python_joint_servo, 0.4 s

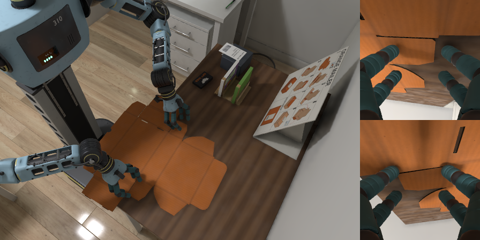R joints 32 45 -60 107 30 -64 -31, 500 -163 829, 47 11 -87, -1 99 12, 49, tips 18 -32 131, 19 33 131, -19 33 131, -19 -33 131. L joints 36 47 -65 107 31 -63 -28, 499 167 828, 47 -11 -88, 0 99 -12, 49, tips 19 33 131, 19 -33 131, -19 -33 131, -19 33 131. Torso joints 745. Base. Camera 819 -337 1776, -29 46 -84, 83 56 1
right.servo_j([0.563, 0.793, -1.054, 1.870, 0.515, -1.120, -0.532])
right.gripper.move(0.049)
right.move_thumb(0.018, -0.032, 0.131)
right.move_index(0.019, 0.033, 0.131)
right.move_middle(-0.019, 0.033, 0.131)
right.move_ring(-0.019, -0.033, 0.131)
left.servo_j([0.632, 0.824, -1.137, 1.866, 0.549, -1.091, -0.493])
left.gripper.move(0.049)
left.move_thumb(0.019, 0.033, 0.131)
left.move_index(0.019, -0.033, 0.131)
left.move_middle(-0.019, -0.033, 0.131)
left.move_ring(-0.019, 0.033, 0.131)
torso.move(0.745)
base.move(0.000, 0.000, 0.000)

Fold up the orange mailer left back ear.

right.servo_j([0.636, 0.788, -1.039, 1.768, 0.650, -1.068, -0.703])
right.gripper.move(0.051)
right.move_thumb(0.019, -0.033, 0.131)
right.move_index(0.019, 0.034, 0.132)
right.move_middle(-0.019, 0.034, 0.132)
left.servo_j([0.637, 0.805, -1.119, 1.878, 0.517, -1.160, -0.412])
left.gripper.move(0.050)
left.move_thumb(0.019, 0.033, 0.132)
left.move_index(0.019, -0.033, 0.132)
left.move_middle(-0.019, -0.033, 0.132)
